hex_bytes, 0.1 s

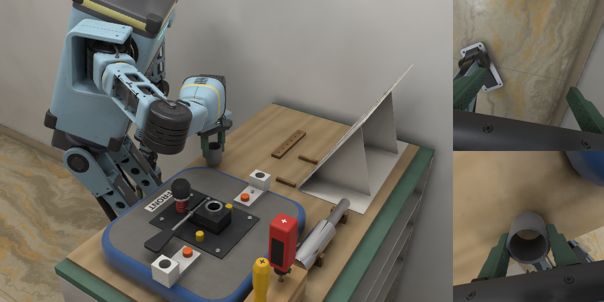R -40 754 1180, 1 100 1, -76 1 -64, 48. L -351 1308 1698, -4 100 9, 56 -6 83, 110. Base. Camera 1648, 0 54 84, 100 0 0

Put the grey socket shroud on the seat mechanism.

8B285374A800800800A82800800800800800800000800800800
